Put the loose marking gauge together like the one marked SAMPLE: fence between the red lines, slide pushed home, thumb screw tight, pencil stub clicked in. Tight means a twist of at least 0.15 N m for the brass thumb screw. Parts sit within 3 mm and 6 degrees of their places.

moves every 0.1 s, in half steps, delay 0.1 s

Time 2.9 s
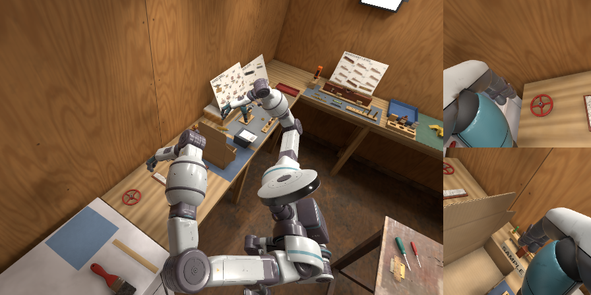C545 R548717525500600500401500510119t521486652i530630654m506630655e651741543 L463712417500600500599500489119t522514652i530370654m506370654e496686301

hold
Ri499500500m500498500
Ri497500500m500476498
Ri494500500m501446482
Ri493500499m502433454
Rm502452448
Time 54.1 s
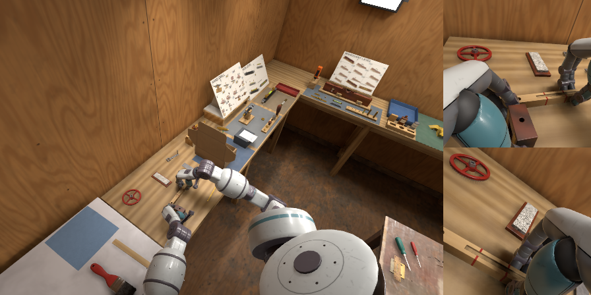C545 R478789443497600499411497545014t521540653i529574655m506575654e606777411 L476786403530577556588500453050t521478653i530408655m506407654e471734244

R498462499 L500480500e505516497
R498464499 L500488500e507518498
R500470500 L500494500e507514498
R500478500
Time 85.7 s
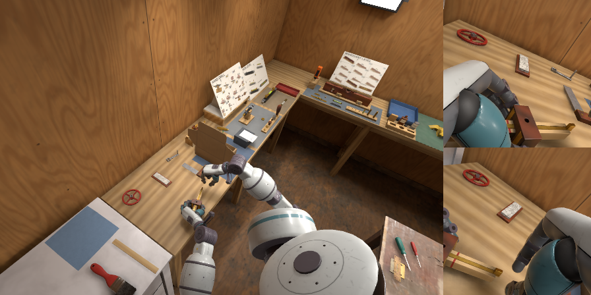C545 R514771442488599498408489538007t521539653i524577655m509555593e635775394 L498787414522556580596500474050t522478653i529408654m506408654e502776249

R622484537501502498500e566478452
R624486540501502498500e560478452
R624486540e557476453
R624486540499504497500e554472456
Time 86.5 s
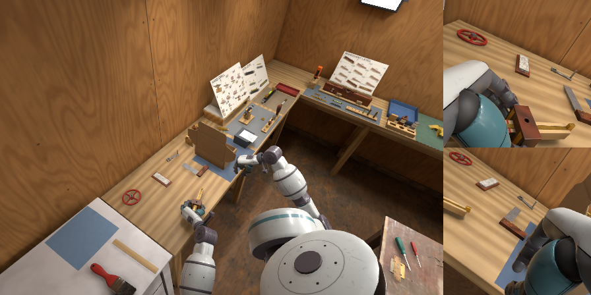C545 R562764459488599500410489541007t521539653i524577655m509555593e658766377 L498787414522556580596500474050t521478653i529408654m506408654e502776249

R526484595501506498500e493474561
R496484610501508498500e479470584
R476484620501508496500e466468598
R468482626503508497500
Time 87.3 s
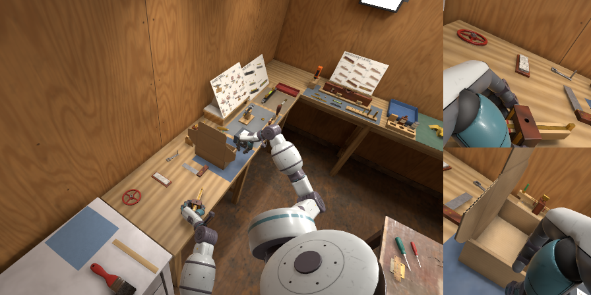C545 R563758501490600501414491550007t521539653i524577655m509555593e649753407 L498787414522556580596500474050t521478653i529408654m506408654e502776249

R444510616503508499500
R435522609504506499500
R428530605505506497500
R424538599
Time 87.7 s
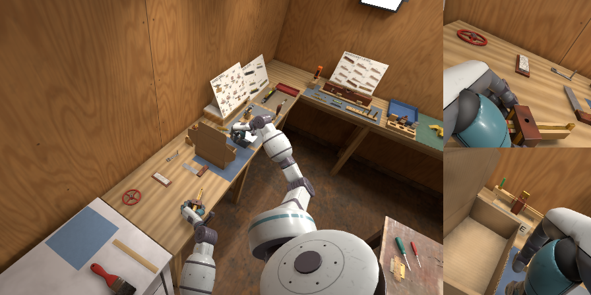C545 R553759525491600502416491553007t521539653i524577655m509555593e636746423 L498787414522556580596500474050t522478653i529408654m506408654e502776249

R427538590
R437534578504504499500
R451524562
R466516541
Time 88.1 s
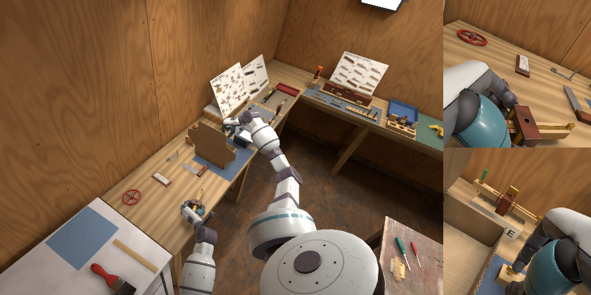C545 R540767543491600502417492555007t521539653i524577655m509555593e620741435 L498787414522556580596500474050t522478653i529408654m506408654e502776249

R478510522
R489506509
hold
hold
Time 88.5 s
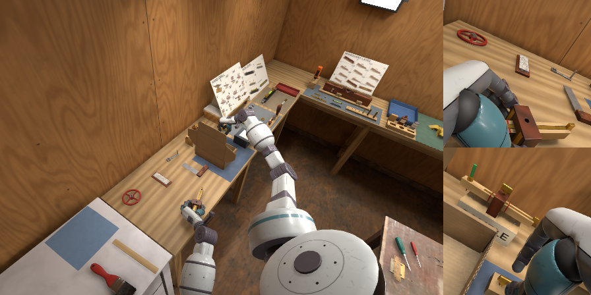C545 R535769549492600504418491556007t521539653i524577655m509555593e614739439 L498787414522556580596500474050t522478653i529408654m506408654e502776249

hold
R497508503
R493516508500498500500 Lt502465491
R487528515
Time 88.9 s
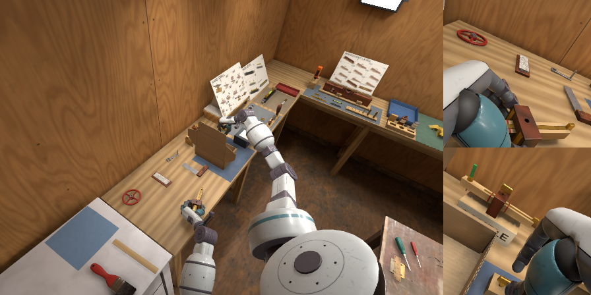C545 R534769549491600504418491556007t521539653i524577655m509555593e614740439 L498787414522556580596500474050t522478653i529408654m506408654e502776249

R482536517500496500500
R485540514
R490536511
R496530507
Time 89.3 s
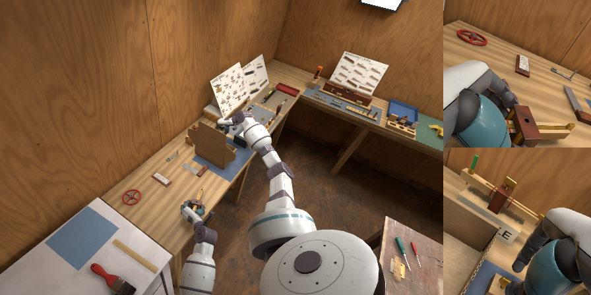C545 R531776552491600504416491554007t521539653i524577655m509555593e610740440 L498787414522556580596500474050t522478653i529408654m506408654e502776249

R497524501502498501500
R500518500
R500512500
hold
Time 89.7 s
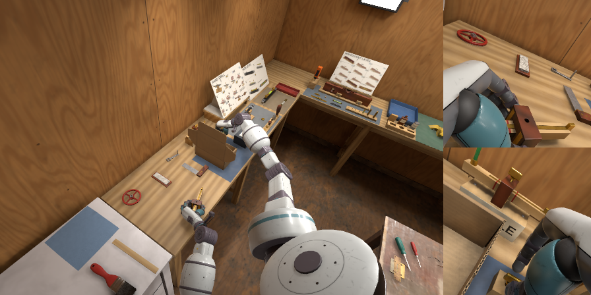C545 R531781552491600504416490553007t521539653i524577655m509555593e608741440 L498787414522556580596500474050t522478653i529408654m506408654e502776249

R500502500
Rt500502500i500498500
Rt500506500i501494500
hold
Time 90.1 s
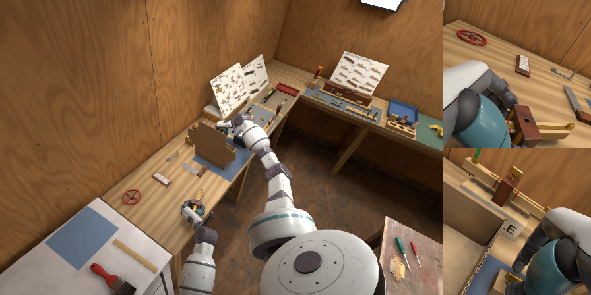C545 R531782553491600504416490553005t521540653i524576655m509555593e608742440 L498787414522556580596500474050t522478653i529408654m506408654e502776249

Rt500505500i501494500
Rt500505500i500494500
Rt500505500i500494500
Rt500502499i500497499
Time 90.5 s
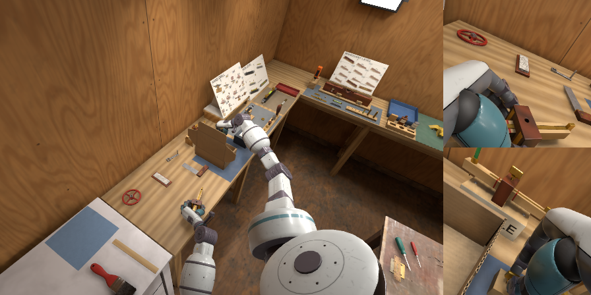C545 R531782553491600504416490553000t521546654i524570656m509555593e608742440 L498787414522556580596500474050t522478653i529408654m506408654e502776249

Rt501507497i502492497m500500498
Rt501512495i502488495m500499496
Rt501514495i502487495
Rt502514496i502487495m500500496
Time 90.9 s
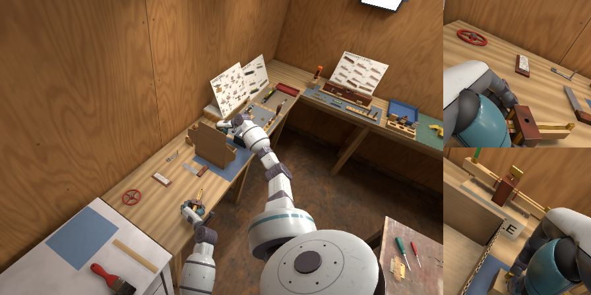C545 R531782553491600504416490553000t521547653i525568655m509554590e608742440 L498787414522556580596500474050t522478653i529408654m506408654e502776249

R500498500t502514496m500500496
R500494500m500500496
R500486500m500500496
R500476500 Lt501465491i501520496
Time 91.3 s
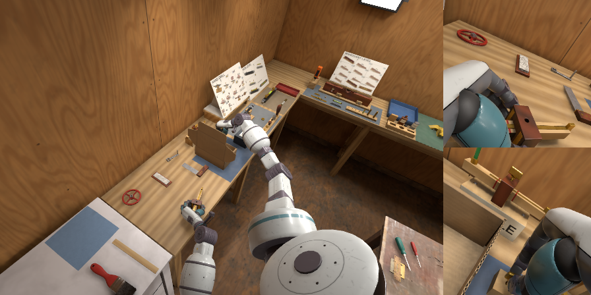C545 R531781552491600504416490553000t521548653i525568655m509554585e608741440 L498787414522556580596500474050t522478653i529408654m506408654e502776249

R500464500i502486495m500500496
R498460499
R498464499m500501497
R498476499
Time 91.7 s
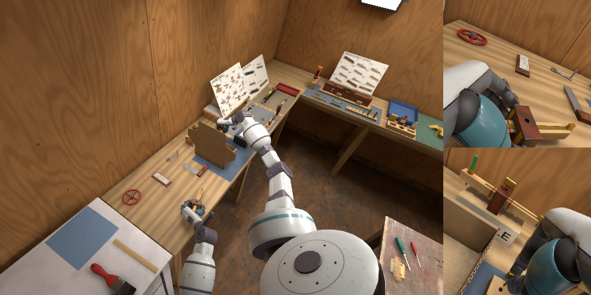C545 R531774552491599505416490553000t521548653i525568655m509554581e609739441 L498787414522556580596500474050t522478653i530408654m506408654e502776249

R500488500
hold
hold
hold
R506494494500498500500
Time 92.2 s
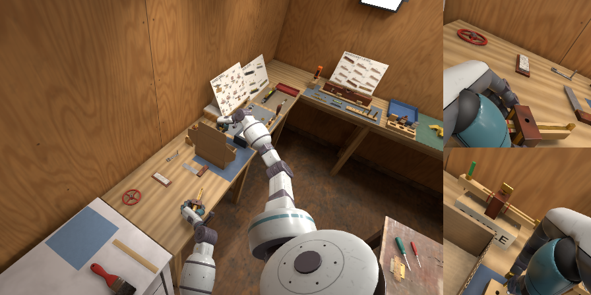C545 R531772552491600504416490553000t521548653i525568655m509555580e609738441 L498787414522556580596499474050t522478653i530408654m506408654e502776249

R514482483500492500500
R528466467500484500500
R537452451498478499500
R551438434498472499500
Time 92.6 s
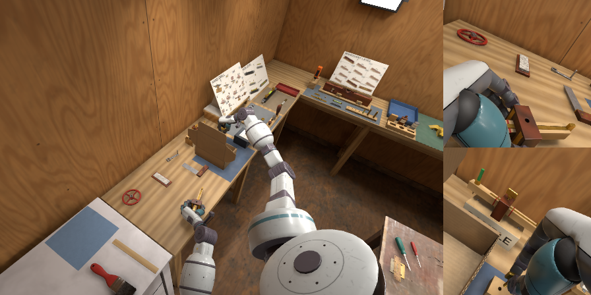C545 R534767548491599504412490547000t521548653i525568655m509555580e612739440 L498787414522556580596499474050t522478653i530408654m506408654e502776249

R561426423498466499500
R567418417498462499500
R566416414498460499500t503513496m500501499
R564418413496460499500
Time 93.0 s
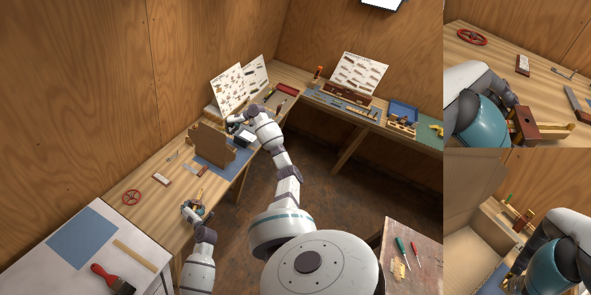C545 R547752533491600503404490526000t521548653i525568655m509555580e622739436 L498787414522556580596499474050t522478653i530408654m506408654e502776249

R558420412496458499500e541478490
R547424406496456499500
R534428400496454499500
R519434390496450499500
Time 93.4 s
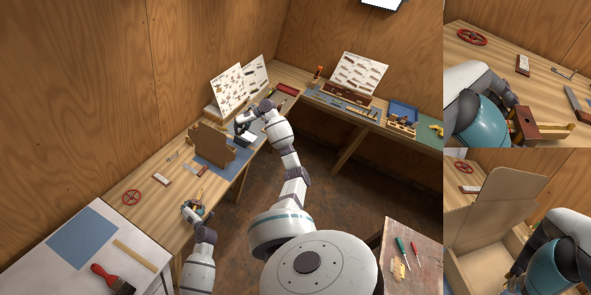C545 R558736514490600501400490498000t521548653i525568655m509556579e631736432 L498787414522556580596499474050t522478653i530408654m506408654e502776249

R506440384496448499500e518486495
R498446384496448499500e542458493
R491450384496450499500e559432492
R482464385494454498500e565422487 L500502500
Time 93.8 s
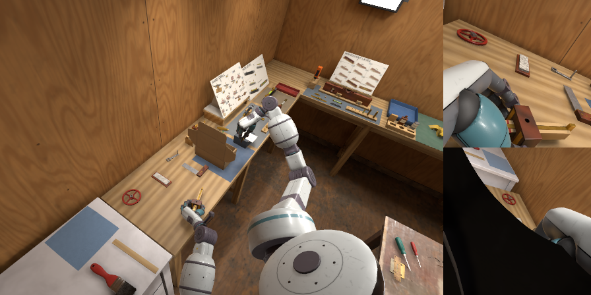C545 R559725492491600499407491464000t521548653i525568655m509556579e637733430 L498787414522556580596499474050t522478653i530408654m506408654e502776249

R469482389496462499500e559424486
R452506396496472499500e538456487
R436528404496482501500e513494492
R424548410496490501500e498524493
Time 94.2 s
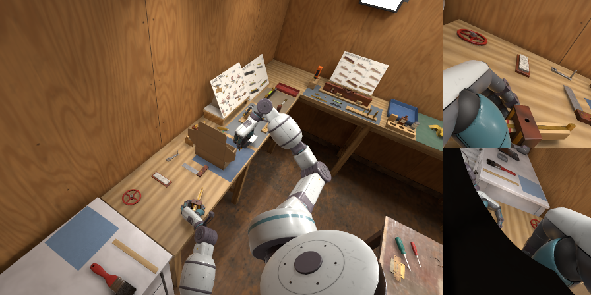C545 R552722469494600497418493443000t521548653i525568655m509556579e649720428 L498787414522556580596499474050t522478653i530408655m506408654e502776249

R418562417e494532494
R415568418e491532495
R413568417e487524500
R412568415e484522503
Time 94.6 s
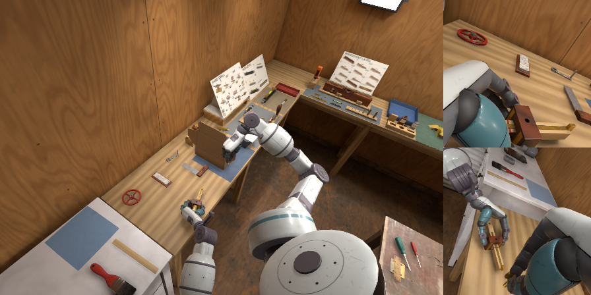C545 R536734453494600495420493441000t521548653i525568655m509556579e647724427 L498787414522556580596499474050t522478653i530408655m506408654e502776249

R412568415e481522507
R411568417499500504500e478520510
R413568417
R413568417
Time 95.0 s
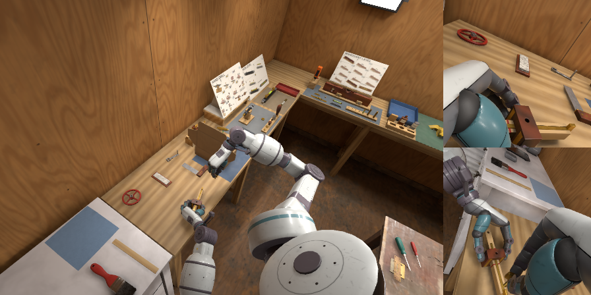C545 R519747436494600495420492441000t521548653i525568655m509556579e643727429 L498787414522556580596499474050t522478653i530408655m506408654e502776250

R415566418t504513495
R423562427e454524519
R434560437e460526514 Lt502465491i499521495
R452550453
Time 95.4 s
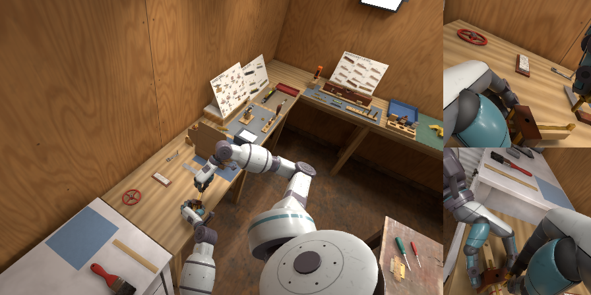C545 R504760420494600494420492441000t521547653i525568655m509556579e635729433 L498787414522556580596499474050t522478653i530408654m506408654e502776250

R468540469
R482524484
R494516494
R498508499
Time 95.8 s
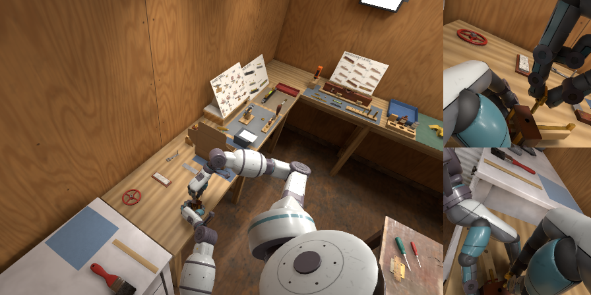C545 R498767414494600494420491441000t521547653i525568655m509556579e630731435 L498787414522556580596500474050t522478653i530408654m506408654e502776249

hold
hold
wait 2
R502502501
R503506503501500503500
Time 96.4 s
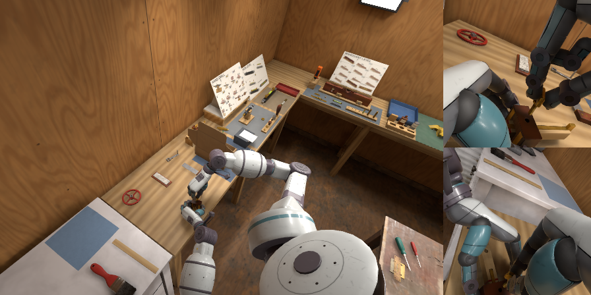C545 R498768414493600494420491441000t521547653i525568655m509556579e630732435 L498787414522556580596500474050t522478653i530408654m506408654e502776249

R503510503499500504500
R503510503499500504500
R503508503499500504500
R501508503
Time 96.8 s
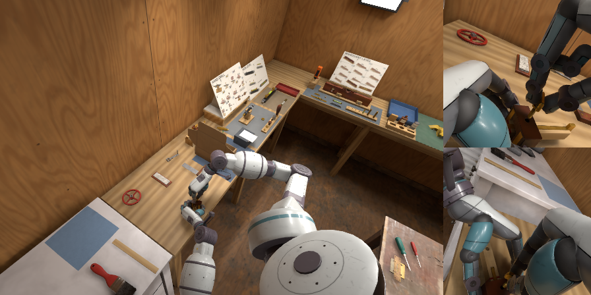C545 R498769415491599494420489441000t521547653i525568655m509556579e632733433 L498787414522556580596500474050t522478653i530408654m506408654e502776249

R500508500
R500508500
R500508500
R500510500
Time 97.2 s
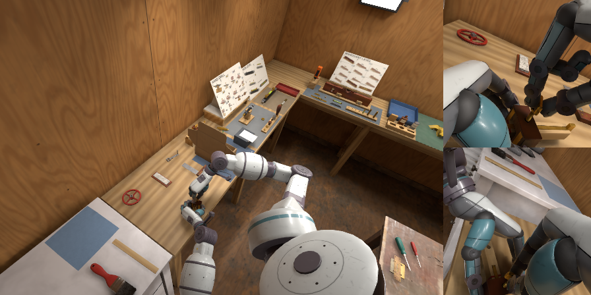C545 R499771415490599493420488441000t521547653i525568655m509556579e633734432 L498787414522556580596500474050t522478653i530408654m506408654e502776249

R500510500
R499512502
R499510502
R500510500
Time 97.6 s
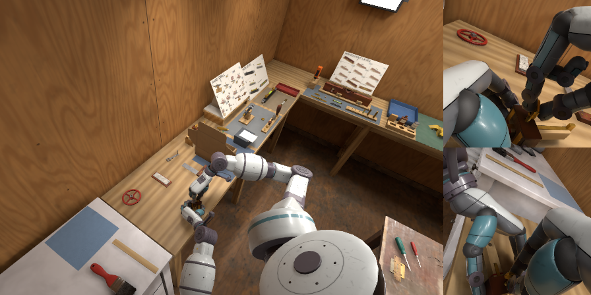C545 R499773415490599493420488441000t522547653i525568655m509556579e633735432 L498787414522556580596500474050t522478653i530408654m506408654e502776249

R500508500
R500500500 L500500500
hold
hold
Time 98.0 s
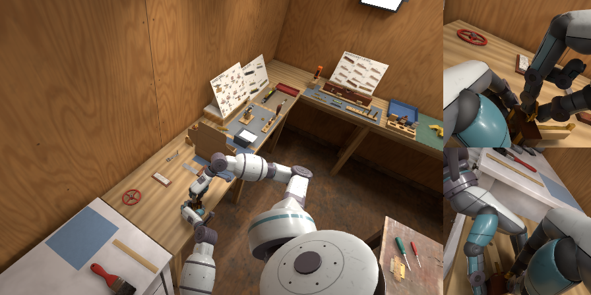C545 R499774415490599493420488441000t522547653i525568655m509556579e633735432 L498787414522556580596500474050t522478653i530408654m506408654e502776250

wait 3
Rt503513496i502487495
R500500500501500498500t502506498i501494498
R500498500501500496500t500499500i500501500
R501498498502500494500
